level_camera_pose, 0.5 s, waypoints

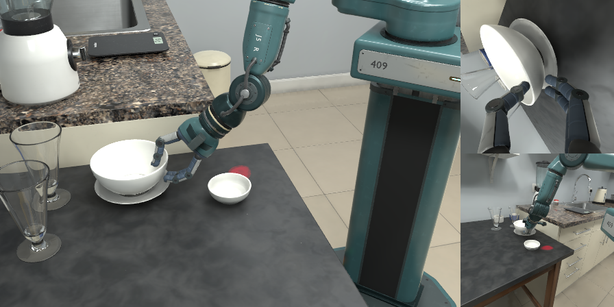R -128 501 785, -72 70 -2, 68 70 -22, 21, tips 0 -18 122, 10 18 124, -10 17 123. Camera 565, 0 51 86, 100 0 0
R468625446428570498568570478021t500500500i500500500m500500500

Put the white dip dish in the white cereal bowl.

R475611445433574502566561457098t500459500i500537500m500539501
